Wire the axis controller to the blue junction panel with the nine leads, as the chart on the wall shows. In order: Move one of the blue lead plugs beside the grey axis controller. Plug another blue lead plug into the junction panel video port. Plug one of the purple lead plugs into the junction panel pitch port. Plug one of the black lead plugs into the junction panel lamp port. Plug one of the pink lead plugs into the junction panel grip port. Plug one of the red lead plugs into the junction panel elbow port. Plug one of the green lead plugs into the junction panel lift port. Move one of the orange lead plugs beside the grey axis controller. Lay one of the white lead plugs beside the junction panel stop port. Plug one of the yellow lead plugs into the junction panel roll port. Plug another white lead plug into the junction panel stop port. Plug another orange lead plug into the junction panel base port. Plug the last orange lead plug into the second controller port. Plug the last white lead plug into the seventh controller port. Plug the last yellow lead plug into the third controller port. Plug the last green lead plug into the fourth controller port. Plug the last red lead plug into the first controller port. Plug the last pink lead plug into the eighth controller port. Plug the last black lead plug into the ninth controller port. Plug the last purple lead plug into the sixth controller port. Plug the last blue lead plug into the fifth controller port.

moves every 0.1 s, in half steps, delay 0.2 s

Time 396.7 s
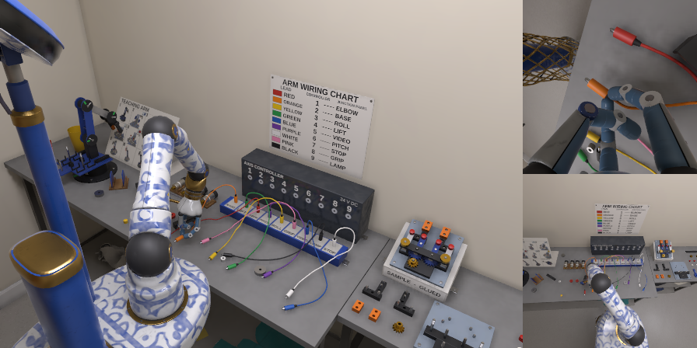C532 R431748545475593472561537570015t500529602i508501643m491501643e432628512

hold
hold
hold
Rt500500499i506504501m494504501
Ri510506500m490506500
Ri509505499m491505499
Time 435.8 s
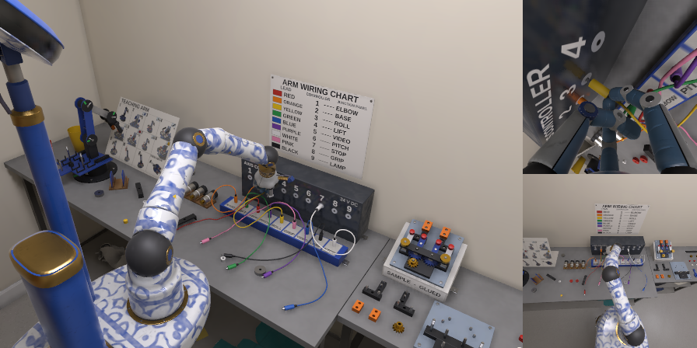C532 R507729593499588548438537431015t500528602i508504643m492504644e451639516

Rt500500498i486493490m514493490
Rt500500499i486491490
hold
Rt500500501
hold
R503500501
R501500497
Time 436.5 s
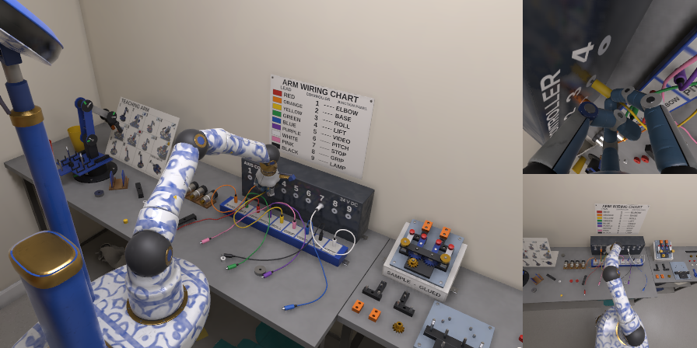C532 R508729593498588548437536431015t500528601i507506644m492506644e452640516

hold
R501498502
hold
hold
Rt500500499i504502500m497502499
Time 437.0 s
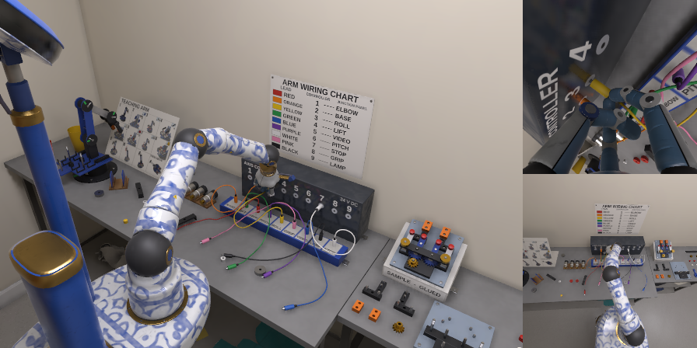C532 R508729593499588548437537431014t500528602i507504643m492503643e452639516

Ri510506500m491505499
Rt500500501i509505499m491505499
Ri510506501m491505501
Ri502501503m498501503
Ri498499503m503499503
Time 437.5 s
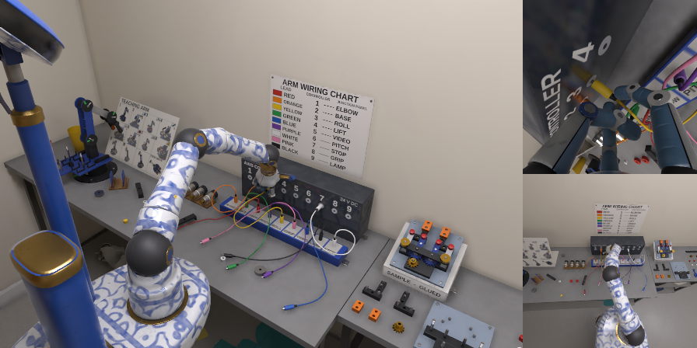C532 R508729593499588548437537431027t500529602i516509642m484508642e452640516

Ri496498503m504499503
Rm503499502
hold
hold
R501504502
R501506502
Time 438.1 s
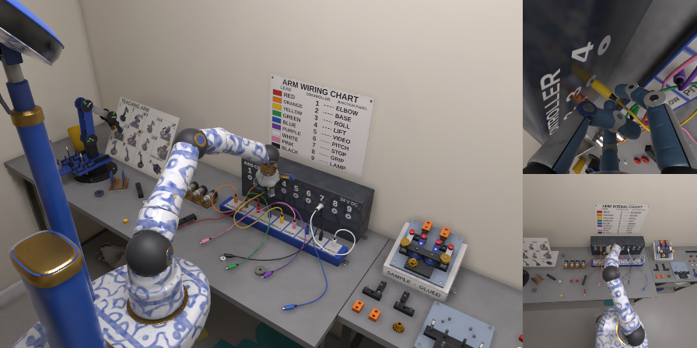C532 R508729593499588548437537431024t500529602i514508647m486508646e452640516

R501504502
hold
hold
Ri492495499m508495499
Ri484491492m516491492
Rm518490489
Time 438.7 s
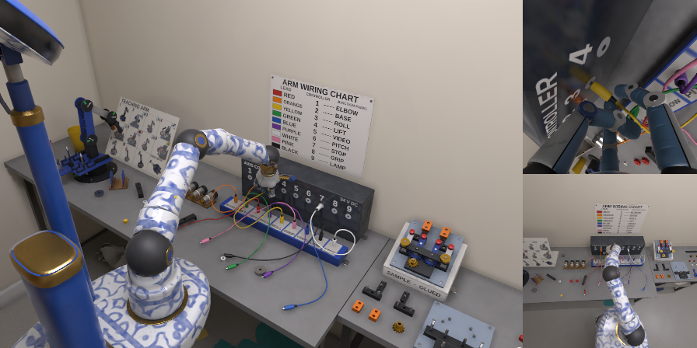C532 R508730594499588548437537431024t500529602i513508647m487507646e452640516

Ri482490488m519490488
Ri481492487m519491487
Ri480493487m520493487
hold
hold
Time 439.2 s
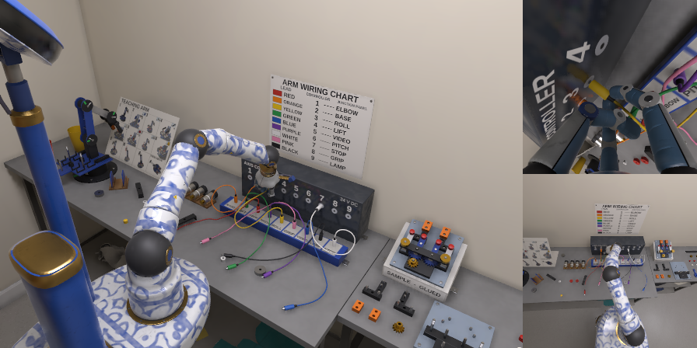C532 R508730593499588548438537431015t500528603i509502645m492503645e452640516

hold
R504502507
R506504513
R508502516
R512498518
R514498517
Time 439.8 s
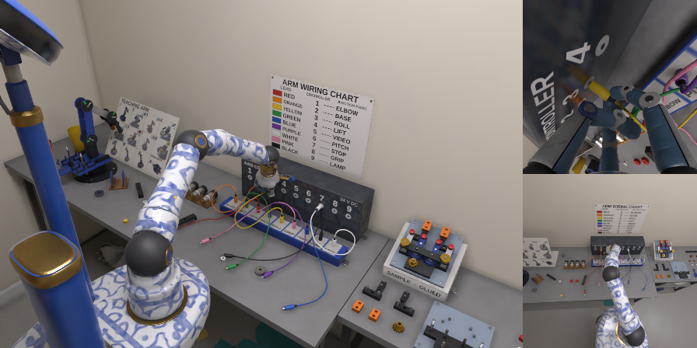C532 R508730594499588548437537431016t500528603i509504645m492504645e453641517

R512500514
hold
hold
R503502505
R499502498
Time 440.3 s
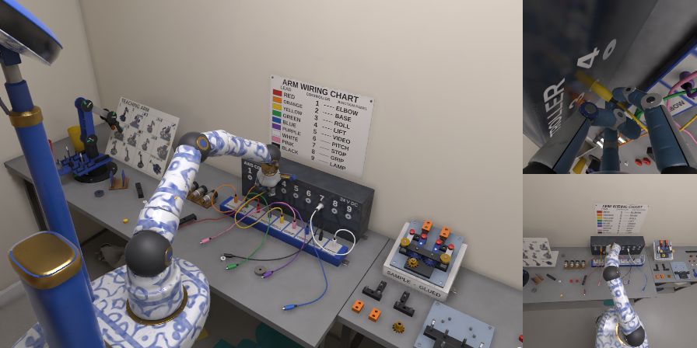C532 R509730595498588548437536431018t500529602i509507645m492507645e454643517

R497502495
R497500495
hold
R500498500
hold
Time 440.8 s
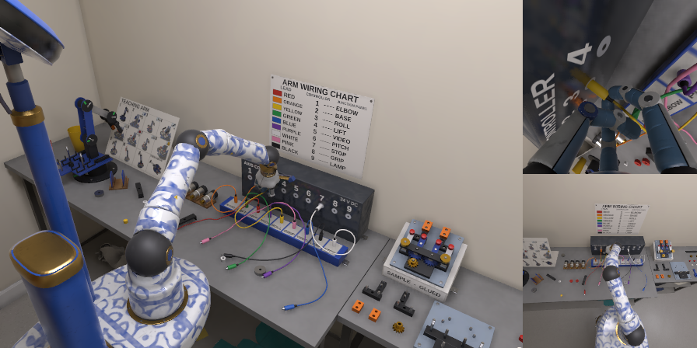C532 R508731594499588548437537431015t500528603i509501644m492501644e453641517

hold
R502498499t500500498i509505499m491505499
Rt500500499
Ri509505499m491506499
Rt500500501i505504501m494505501
Rt500500501i499502503m500502503
Ri497501503m503500503
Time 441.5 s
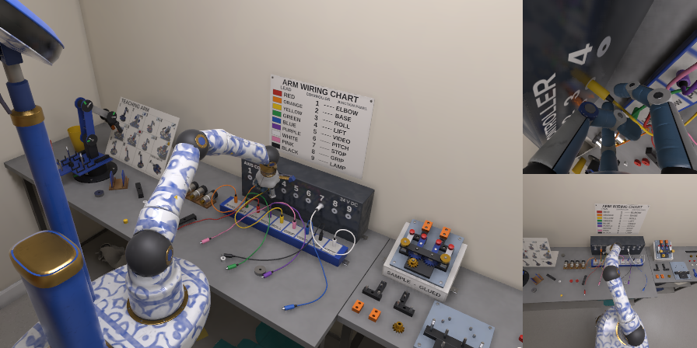C532 R508730594499588548437537431028t500529602i518506643m483507643e453641516

Ri496500502m504500502
Ri497500501m503500501
hold
hold
R494476480
R489454459499496498500e475452481
